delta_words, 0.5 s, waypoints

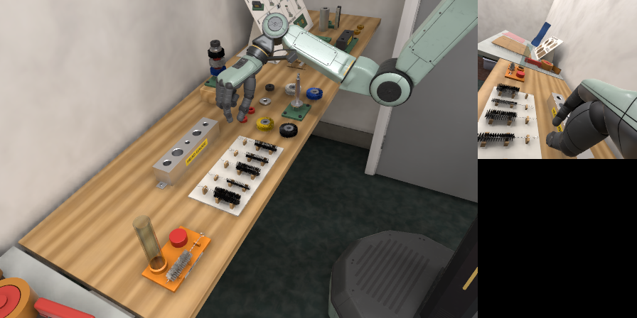R -49 572 823, -14 95 -28, -82 -28 -50, 5, tips 20 39 149, 21 74 150, 8 53 90, -13 48 80. Base. Camera 684, -4 67 75, 100 7 0

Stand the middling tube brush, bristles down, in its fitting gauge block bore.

R right 3 down 62 away 21 tipnear 3 ccw 20 tipright 6t500500500i500500500m500500500r501500500 B500500500
